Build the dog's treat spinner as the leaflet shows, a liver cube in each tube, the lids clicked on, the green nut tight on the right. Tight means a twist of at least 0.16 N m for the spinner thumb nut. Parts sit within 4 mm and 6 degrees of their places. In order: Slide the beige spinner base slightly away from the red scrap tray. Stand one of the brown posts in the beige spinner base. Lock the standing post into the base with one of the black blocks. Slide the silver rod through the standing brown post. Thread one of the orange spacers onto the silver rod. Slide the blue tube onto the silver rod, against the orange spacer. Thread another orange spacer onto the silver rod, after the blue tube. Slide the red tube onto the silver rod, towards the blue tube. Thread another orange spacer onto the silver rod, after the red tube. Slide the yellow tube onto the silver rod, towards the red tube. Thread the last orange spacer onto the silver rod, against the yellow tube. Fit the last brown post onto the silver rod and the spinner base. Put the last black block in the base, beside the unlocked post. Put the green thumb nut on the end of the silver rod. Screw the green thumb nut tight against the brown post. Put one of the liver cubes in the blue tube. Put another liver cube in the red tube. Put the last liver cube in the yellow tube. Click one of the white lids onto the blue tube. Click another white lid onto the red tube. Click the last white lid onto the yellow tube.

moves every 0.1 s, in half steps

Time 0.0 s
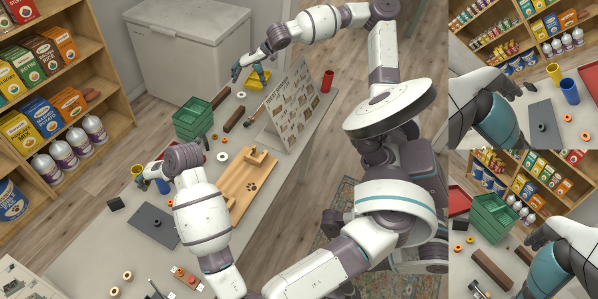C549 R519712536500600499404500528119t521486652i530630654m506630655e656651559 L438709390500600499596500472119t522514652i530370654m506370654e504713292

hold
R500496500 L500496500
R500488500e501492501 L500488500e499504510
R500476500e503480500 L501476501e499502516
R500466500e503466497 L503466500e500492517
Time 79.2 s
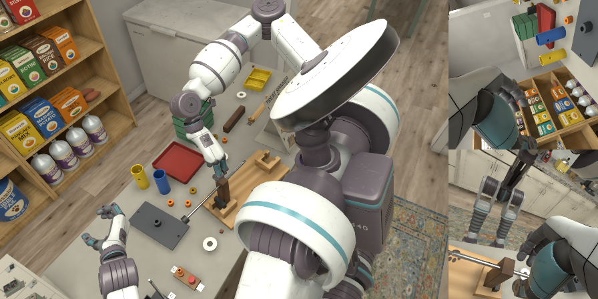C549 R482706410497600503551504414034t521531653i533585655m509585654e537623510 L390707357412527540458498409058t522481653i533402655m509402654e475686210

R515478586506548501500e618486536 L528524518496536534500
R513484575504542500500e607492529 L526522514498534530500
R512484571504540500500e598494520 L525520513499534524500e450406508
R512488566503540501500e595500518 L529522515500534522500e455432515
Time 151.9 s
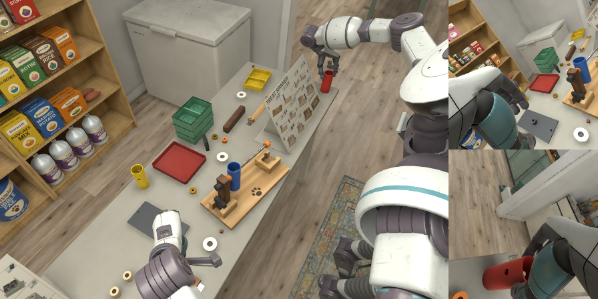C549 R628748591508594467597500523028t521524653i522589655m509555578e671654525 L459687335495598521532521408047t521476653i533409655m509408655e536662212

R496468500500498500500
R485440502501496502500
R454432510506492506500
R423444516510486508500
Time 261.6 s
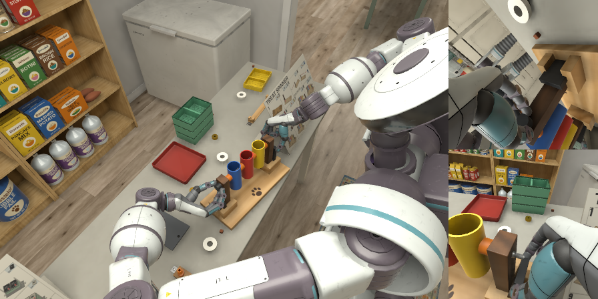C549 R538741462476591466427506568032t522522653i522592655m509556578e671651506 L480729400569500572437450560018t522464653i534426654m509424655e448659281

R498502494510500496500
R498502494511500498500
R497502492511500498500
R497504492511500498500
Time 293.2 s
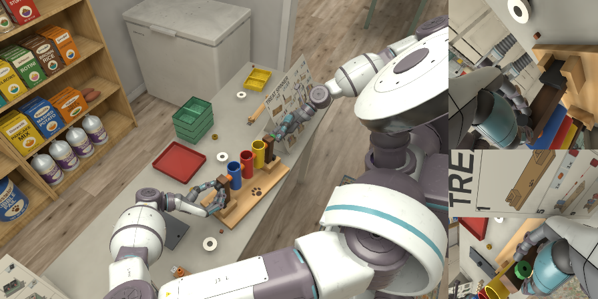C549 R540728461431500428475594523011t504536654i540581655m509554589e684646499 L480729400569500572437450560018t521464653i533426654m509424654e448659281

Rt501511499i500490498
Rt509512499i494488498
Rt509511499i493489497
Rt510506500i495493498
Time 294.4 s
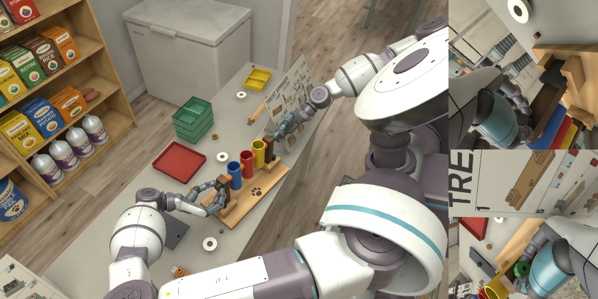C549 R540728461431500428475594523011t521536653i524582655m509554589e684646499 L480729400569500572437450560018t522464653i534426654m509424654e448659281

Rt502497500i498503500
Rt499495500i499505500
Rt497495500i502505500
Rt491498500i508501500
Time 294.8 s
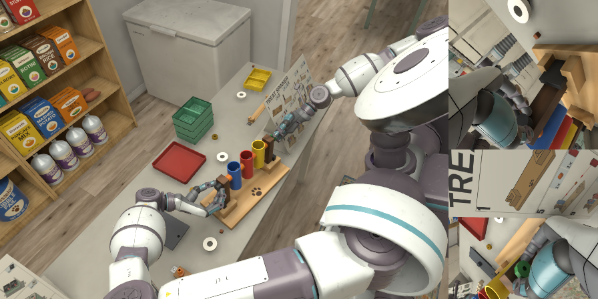C549 R540728461431500428475594523018t520532653i524586655m509554589e684646499 L480729400569500572437450560018t522464653i534426654m509424654e448659281

Rt484504500i515496500
Rt482509500i517491500
Rt487510500i512490500
Rt497511499i503490499
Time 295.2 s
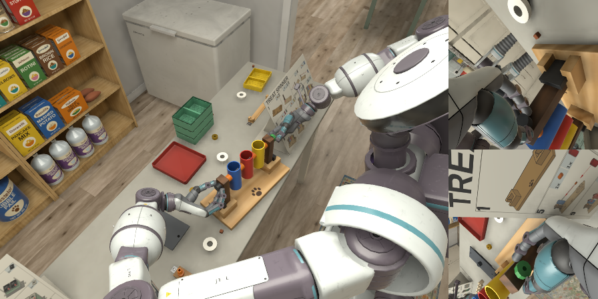C549 R540728461431499428475594523006t501539654i543577655m509554589e684646499 L480729400569500572437450560018t522464653i534426654m509424654e448659281

Rt506512499i496489498
Rt510512499i493488497
Rt510506500i494493498
Rt510505500
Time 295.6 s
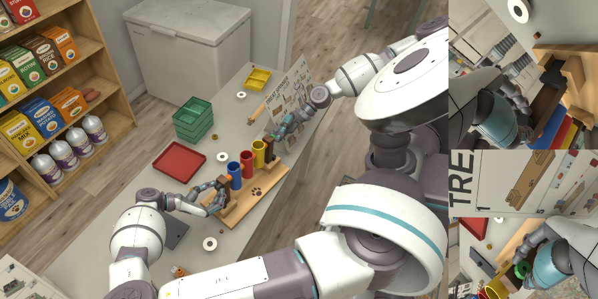C549 R540728461431500428475594523000t505544653i539574655m509554589e684646499 L480729400569500572437450560018t522464653i534426654m509424654e448659281

Rt511505499i494494497
Rt512505498i494494497
Rt512505498i492494497
Rt513506497i492493497
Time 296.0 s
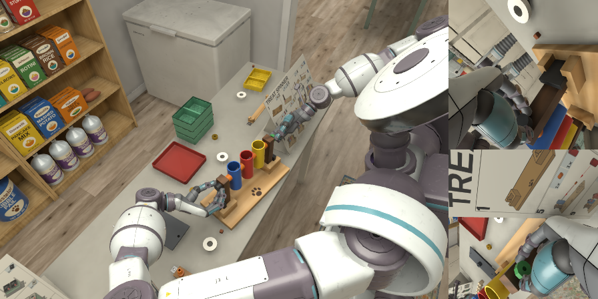C549 R540728461431500428475594523006t511539653i533578655m509554589e684646499 L480729400569500572437450560018t522464653i534426654m509424654e448659281

Rt513508497i492492497
Rt512509497i494491497
Rt510511497i496490497
Rt504498500i497502500
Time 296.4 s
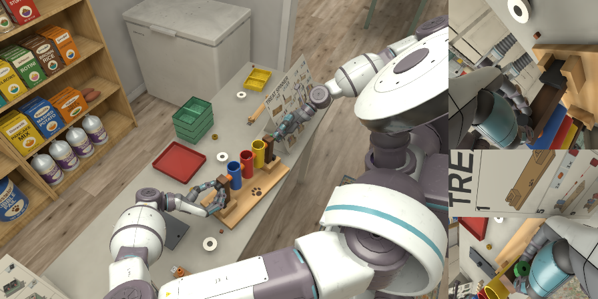C549 R540728461431500428475594523011t521536653i524581655m509554589e684646499 L480729400569500572437450560018t522464653i534426654m509424654e448659281

Rt501495500i498505500
Ri500505500
Rt494497500i505503500
Rt487502500i513498500
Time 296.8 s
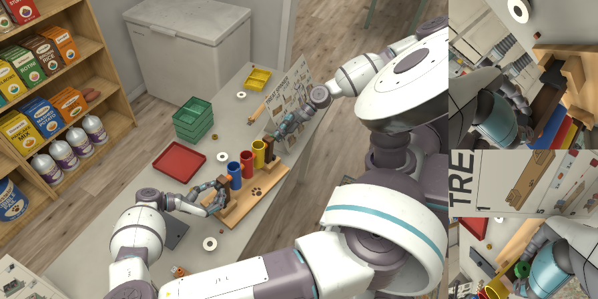C549 R540728461431500428475594523018t518532653i526586655m509554589e684646499 L480729400569500572437450560018t522464653i534426654m509424654e448659281

Rt482507500i517493500
Rt484510500i515491500
Rt493510499i507491499
Rt503512499i498489498
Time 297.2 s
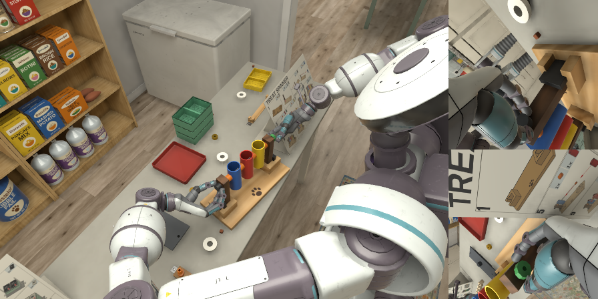C549 R540728461431499428475594523003t501542653i543576655m509554589e684646499 L480729400569500572437450560018t522464653i534426654m509424654e448659281

Rt509513499i493488498
Rt511507500
Ri495493498
Rt511505499i495494497
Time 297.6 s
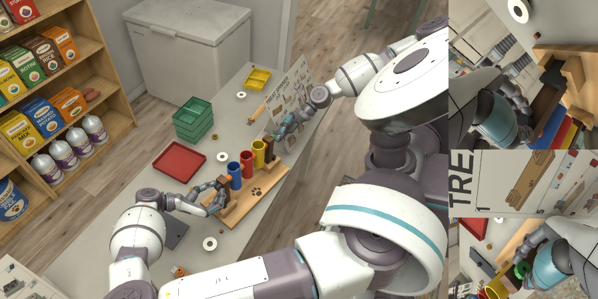C549 R540728461431500428475594523000t505544653i539574655m509554589e684646499 L480729400569500572437450560018t522464653i534426654m509424654e448659281

Rt511505499i494494497
Rt513505498i493494497
Rt514506498i492493497
Rt515507498i492493497
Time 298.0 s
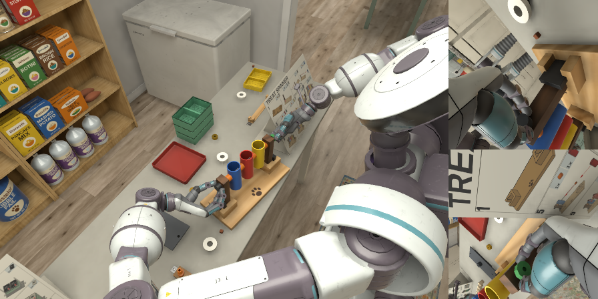C549 R540728461431500428475594523008t511538653i532579655m509554589e684646499 L480729400569500572437450560018t522464653i534426654m509424654e448659281

Rt514509497i492491497
Rt512511497i494490497
Rt506499499i495501499
Rt502497500i498503500
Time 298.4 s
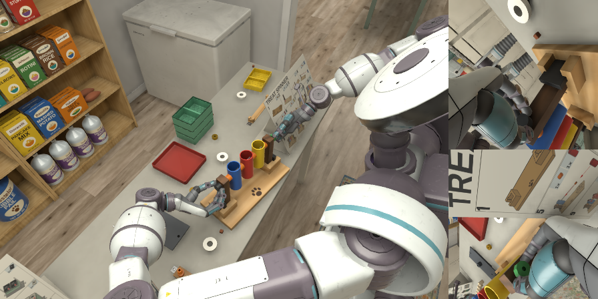C549 R540728461431500428475594523014t521535653i523583655m509554589e684646499 L480729400569500572437450560018t522464653i534426654m509424654e448659281

Rt501495500i500504500
Rt497497500i503503500
Rt490500500i510500500
Rt483506500i516495500
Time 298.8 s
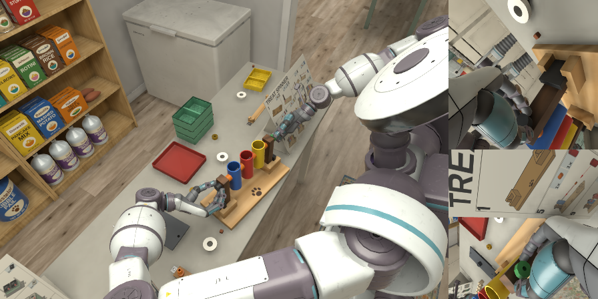C549 R540728461431500428475594523018t518531653i527586655m509554589e684646499 L480729400569500572437450560018t522464653i534426654m509424654e448659281

Rt482510500i517491500
Rt489510499i510490499
Rt499511499i501490499
Rt508512499i495488498
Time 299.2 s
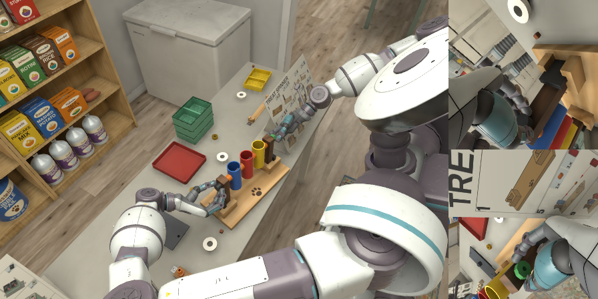C549 R540728461431499428475594523000t502544653i541574654m509554589e684646499 L480729400569500572437450560018t522464653i534426654m509424654e448659281

Rt510511499i493488497
Rt511506500i495492498
Ri495493498
Rt512505499i494494497
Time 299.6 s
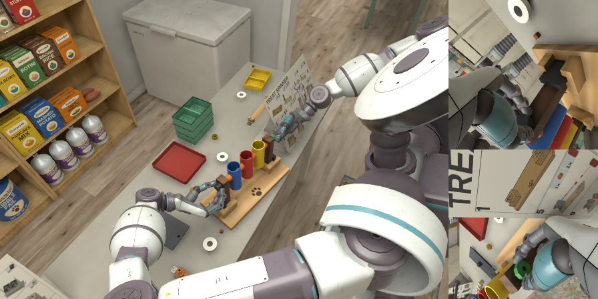C549 R540728461431500428475594523001t506543653i539575655m509554589e684646499 L480729400569500572437450560018t522464653i534426654m509424654e448659281

Rt512505499i492494497
Rt513506498i492493497
Rt513507497i492492497
Rt513508497i493491497
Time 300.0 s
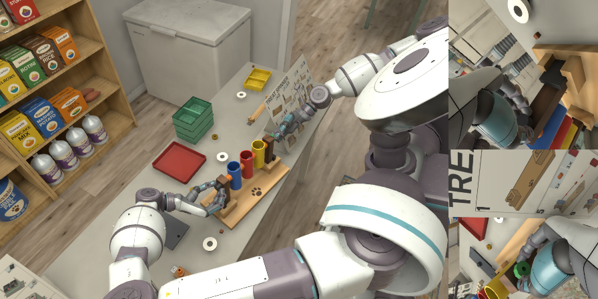C549 R540728461431500428475594523009t515538653i530580655m509554589e684646499 L480729400569500572437450560018t522464653i534426654m509424654e448659281

Rt511510497i493491497
Rt509511497
Rt503497500i497503500
Rt501494500i499506500
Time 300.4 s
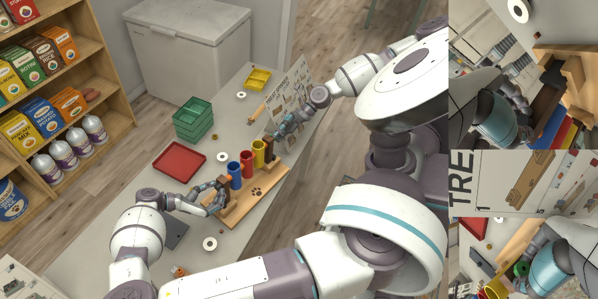C549 R540728461431500428475594523013t521535653i523583655m509554589e684646499 L480729400569500572437450560018t522464653i534426654m509424654e448659281

Rt499495500i501505500
Rt493497500i507502500
Rt485503500i514497500
Rt481508500i517492500
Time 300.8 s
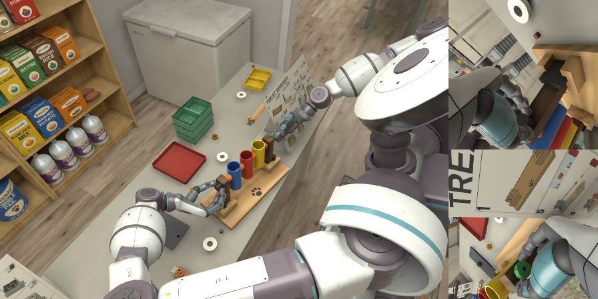C549 R540728461431500428475594523016t511533654i533585655m509554589e684646499 L480729400569500572437450560018t522464653i534426654m509424654e448659281

Rt485511499i513490499
Rt495511499i505490499
Rt505512499i497489498
Rt510512499i494488497
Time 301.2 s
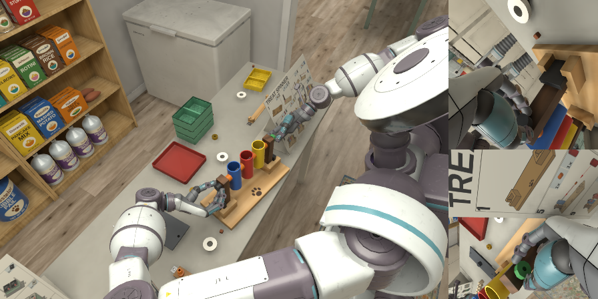C549 R540728461431499428475594523000t503544653i541574654m509554589e684646499 L480729400569500572437450560018t522464653i534426654m509424654e448659281

Rt510506500i494492498
Rt510505500i495494498
Rt510504500i494494498
Rt511505499i493494498
